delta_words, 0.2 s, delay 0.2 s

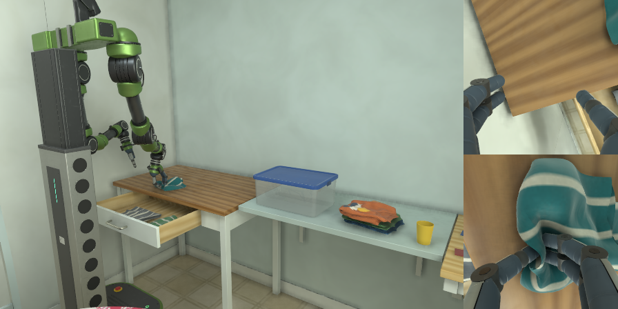R -450 595 2027, 21 94 27, 59 -34 73, 0, tips 0 -8 142, 12 9 144, -12 8 144. L -655 463 2151, 12 90 42, 38 35 -86, 90, tips 0 54 145, 12 -52 146, -12 -53 147. Base. Camera 1400, 0 20 98, 100 2 0

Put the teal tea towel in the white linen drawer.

R right 6 down 1 near 4t500518490i500486493m500485493 L right 5 near 4 open 1t500500500i500499500m500500500 B500504500
